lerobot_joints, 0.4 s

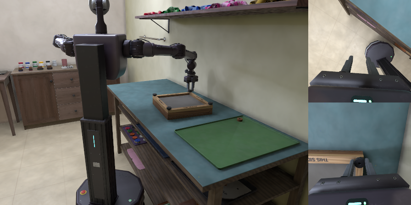R joints 82 56 -98 45 -77 7 44, 525 -546 93, 0 0 -100, 59 -81 0, 32. L joints 99 52 -114 111 -72 -1 121, 434 232 119, 0 0 -100, -44 -90 0, 40. Torso joints 824. Base. Camera -1254 -619 608, 92 20 -34, 21 -98 0
{"right_j1.pos": 82.2, "right_j2.pos": 56.0, "right_j3.pos": -97.5, "right_j4.pos": 45.0, "right_j5.pos": -76.7, "right_j6.pos": 6.7, "right_j7.pos": 44.0, "right_grip.pos": 29, "left_j1.pos": 98.9, "left_j2.pos": 52.0, "left_j3.pos": -113.9, "left_j4.pos": 110.5, "left_j5.pos": -72.4, "left_j6.pos": -0.9, "left_j7.pos": 121.4, "left_grip.pos": 37, "t1.pos": 823.6, "forward.pos": 0.0, "left.pos": 0.0, "turn_left.pos": 0.0}

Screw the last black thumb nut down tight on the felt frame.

{"right_j1.pos": 81.8, "right_j2.pos": 55.4, "right_j3.pos": -96.7, "right_j4.pos": 43.8, "right_j5.pos": -77.1, "right_j6.pos": 6.5, "right_j7.pos": 93.4, "right_grip.pos": 24, "left_j1.pos": 98.9, "left_j2.pos": 52.0, "left_j3.pos": -113.9, "left_j4.pos": 110.5, "left_j5.pos": -72.5, "left_j6.pos": -0.8, "left_j7.pos": 121.4, "left_grip.pos": 37, "t1.pos": 823.2, "forward.pos": 0.1, "left.pos": 0.0, "turn_left.pos": 0.0}
